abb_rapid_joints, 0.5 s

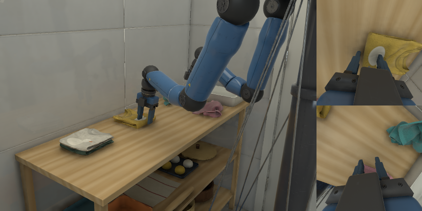R joints 12 5 116 6 -105 -50, 498 -278 102, 29 5 -95, 62 -77 16, 35. L joints -25 23 78 -3 -94 115, 561 3 30, 14 0 -99, 99 0 14, 50. Torso joints 658. Base. Camera -241 1050 526, 54 -78 -31, -82 -58 2
T_ROB_R: MoveAbsJ [11.6,5.0,115.9,6.2,-104.6,-49.5], vmax, fine, tool0;
T_ROB_R: g_MoveTo 35.3;
T_ROB_L: MoveAbsJ [-25.3,23.4,78.1,-3.3,-94.1,114.7], vmax, fine, tool0;
T_ROB_L: g_MoveTo 50.2;
Set_torso [658.0];
Set_base [0.0,0.0,0.0];

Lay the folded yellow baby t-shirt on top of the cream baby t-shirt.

T_ROB_R: MoveAbsJ [11.6,5.0,115.8,6.2,-104.5,-49.5], vmax, fine, tool0;
T_ROB_L: MoveAbsJ [-25.4,23.6,75.0,-3.5,-91.6,114.9], vmax, fine, tool0;
Set_base [0.0,-0.1,0.0];
